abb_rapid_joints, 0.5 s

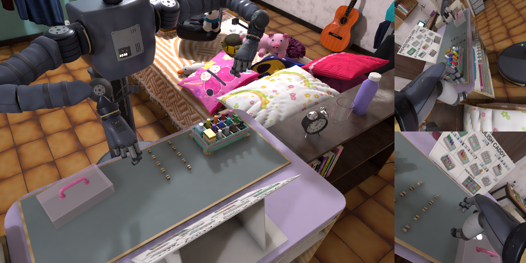R joints 88 68 -94 133 50 -75 75, 464 -242 121, 0 0 -100, 100 -7 0, 50, tips 16 14 125, 24 79 126, 7 79 126, -10 40 66, -22 39 60. L joints 70 89 -67 112 121 -71 -57, 401 350 161, 0 0 -100, -26 97 0, 24, tips 15 -27 124, 24 -66 125, 6 -66 125, -10 -40 66, -21 -39 60. Torso joints 682. Base. Camera 1075 -532 831, -53 51 -68, 67 74 3
T_ROB_R: MoveAbsJ [88.4,67.8,-94.0,133.3,50.1,-75.1,75.5], vmax, fine, tool0;
T_ROB_R: g_MoveTo 50.4;
T_ROB_R: Set_thumb [15.5,13.7,124.5];
T_ROB_R: Set_index [24.1,78.8,125.6];
T_ROB_R: Set_middle [6.6,79.5,125.6];
T_ROB_R: Set_ring [-9.6,40.5,65.9];
T_ROB_R: Set_little [-21.5,39.2,59.6];
T_ROB_L: MoveAbsJ [69.7,89.1,-67.0,111.8,120.8,-70.8,-57.0], vmax, fine, tool0;
T_ROB_L: g_MoveTo 23.6;
T_ROB_L: Set_thumb [15.1,-27.5,124.4];
T_ROB_L: Set_index [24.2,-65.7,125.2];
T_ROB_L: Set_middle [6.2,-66.4,125.3];
T_ROB_L: Set_ring [-9.9,-40.3,66.1];
T_ROB_L: Set_little [-20.9,-39.1,59.9];
Set_torso [682.1];
Set_base [0.0,0.0,0.0];

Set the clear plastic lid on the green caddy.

T_ROB_R: MoveAbsJ [86.3,91.8,-92.1,131.3,59.0,-59.0,49.3], vmax, fine, tool0;
T_ROB_R: Set_thumb [15.4,13.5,124.5];
T_ROB_R: Set_index [24.1,79.0,125.6];
T_ROB_R: Set_ring [-9.6,40.3,65.7];
T_ROB_R: Set_little [-21.3,39.1,59.1];
T_ROB_L: MoveAbsJ [69.7,89.1,-67.0,111.7,120.8,-70.8,-57.0], vmax, fine, tool0;
T_ROB_L: g_MoveTo 23.9;
T_ROB_L: Set_thumb [15.3,-27.0,124.3];
T_ROB_L: Set_index [24.2,-65.8,125.1];
T_ROB_L: Set_little [-21.1,-39.2,59.5];
Set_base [0.2,0.0,0.0];
